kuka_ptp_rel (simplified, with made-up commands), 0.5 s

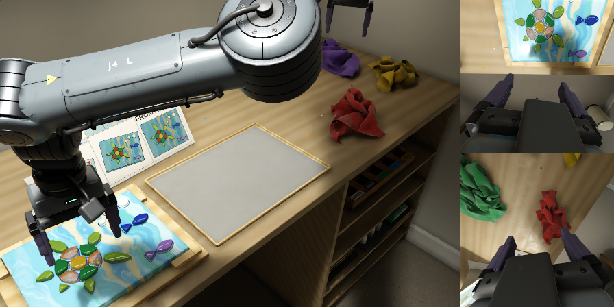R joints -50 -1 4 142 49 -93 17, 130 -320 255, 0 0 -100, -94 -34 0, 94. L joints -46 42 45 91 -77 -31 31, 128 623 199, 0 0 -100, -35 -94 0, 94. Torso joints 761. Base. Camera -329 829 708, 49 -63 -61, -79 -61 -1

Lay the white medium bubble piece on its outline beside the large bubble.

R: PTP_REL {A1 -0.08, A2 0.12, A3 -0.06, A4 0.11, A5 -0.06, A6 -0.06, A7 0.19}
L: PTP_REL {A1 -5.60, A2 1.92, A3 2.27, A4 -0.21, A5 1.92, A6 4.53, A7 -0.69}
